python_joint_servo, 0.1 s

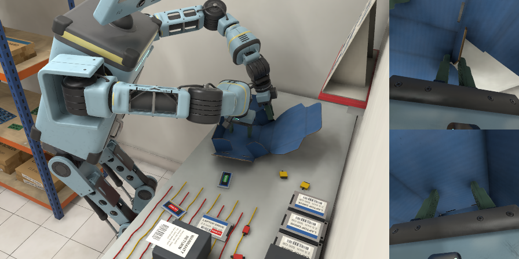R joints 113 0 -112 78 90 -51 6, 502 105 17, 9 29 -95, -95 30 0, 65. L joints 126 29 -124 88 83 -50 56, 619 178 61, 34 -4 -94, 14 99 1, 17. Torso joints 421. Base. Camera 477 -1034 806, -11 82 -57, 99 14 -1
right.servo_j([1.964, 0.007, -1.949, 1.354, 1.578, -0.886, 0.099])
right.gripper.move(0.065)
left.servo_j([2.193, 0.500, -2.157, 1.529, 1.444, -0.872, 0.972])
left.gripper.move(0.017)
torso.move(0.421)
base.move(0.000, 0.000, 0.000)

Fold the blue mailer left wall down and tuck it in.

right.servo_j([1.945, -0.002, -1.959, 1.331, 1.573, -0.879, 0.089])
left.servo_j([2.189, 0.499, -2.152, 1.518, 1.459, -0.873, 0.956])
left.gripper.move(0.013)
